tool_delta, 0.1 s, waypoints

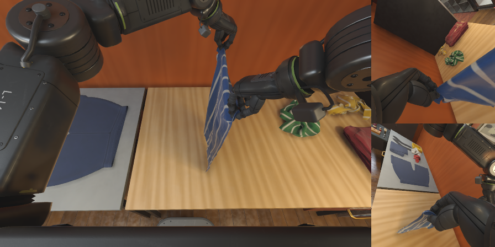R 120 272 215, 0 100 -4, -72 3 70, 0, tips 14 39 102, 18 50 106, 6 45 104, -11 42 102, -23 43 92. L 118 272 506, 0 96 29, -97 7 -21, 0, tips 15 -39 102, 19 -49 106, 7 -43 104, -11 -40 102, -23 -42 92. Base. Head 0 54. Camera 1523, 0 81 58, 100 0 0

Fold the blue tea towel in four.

R500500500t504531476i499474487m499491495r500501500l499501500 L501498500500500500500t505466475i496526486m498508495r500499500l500499500 B500500500 E497496
